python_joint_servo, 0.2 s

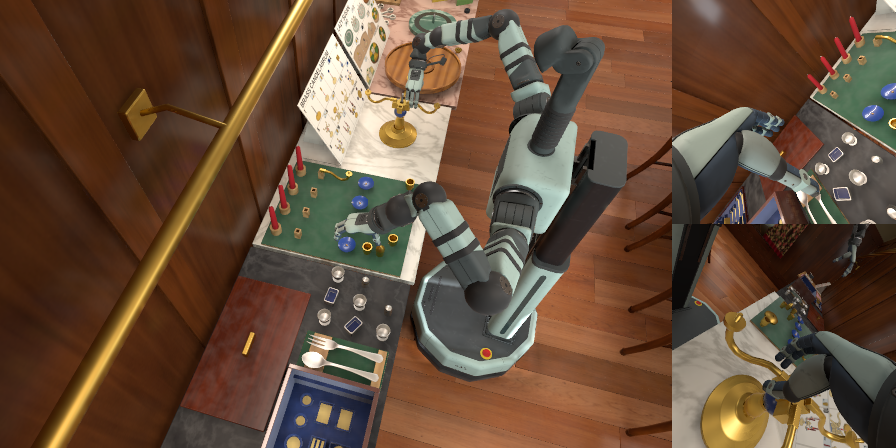R joints 135 49 6 80 2 -73 -119, 456 -361 175, -6 12 -99, -4 99 13, 28, tips 12 19 105, 20 60 105, 5 59 105, -9 34 58. L joints 170 70 47 115 83 -11 -50, 425 368 354, 0 0 -100, -100 -1 0, 81, tips 13 10 103, 18 -89 104, 3 -89 105, -11 -90 102. Torso joints 718. Base. Camera 238 968 1344, 21 -52 -83, -94 -35 -2
right.servo_j([2.355, 0.857, 0.099, 1.393, 0.031, -1.269, -2.081])
right.gripper.move(0.028)
right.move_thumb(0.012, 0.019, 0.105)
right.move_index(0.020, 0.060, 0.105)
right.move_middle(0.005, 0.059, 0.105)
right.move_ring(-0.009, 0.034, 0.058)
left.servo_j([2.970, 1.229, 0.825, 2.002, 1.455, -0.194, -0.875])
left.gripper.move(0.081)
left.move_thumb(0.013, 0.010, 0.103)
left.move_index(0.018, -0.089, 0.104)
left.move_middle(0.003, -0.089, 0.105)
left.move_ring(-0.011, -0.090, 0.102)
torso.move(0.718)
base.move(0.000, 0.000, 0.000)

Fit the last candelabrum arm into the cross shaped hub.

right.servo_j([2.508, 0.853, 0.023, 1.482, 0.061, -1.281, -2.069])
right.move_thumb(0.013, 0.019, 0.105)
right.move_middle(0.006, 0.059, 0.105)
right.move_ring(-0.009, 0.034, 0.055)
left.servo_j([2.973, 1.232, 0.826, 2.005, 1.457, -0.194, -0.874])
